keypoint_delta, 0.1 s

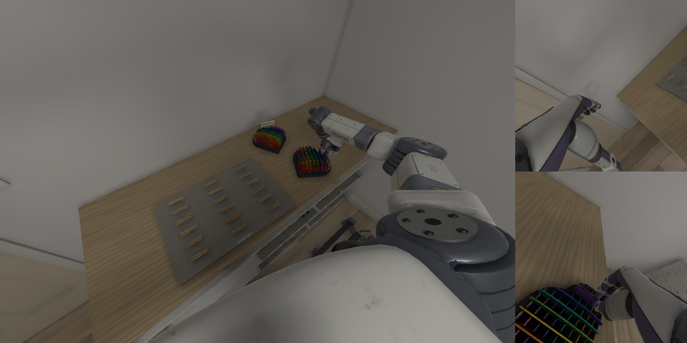R 325 581 604, -8 100 -2, 98 8 17, 0, tips 16 41 124, 21 53 122, 4 52 124, -10 41 67, -21 38 63. L -596 198 -29, 0 100 0, 44 0 -90, 96, tips 15 12 123, 21 -106 124, 4 -106 125, -13 -107 122, -28 -104 102. Base. Head -26 50. Camera 687, 0 77 64, 100 0 0

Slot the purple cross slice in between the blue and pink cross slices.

R500505500t501512496i499493497m500494497r499499500l500500500 L500500500 B500500500 E500500
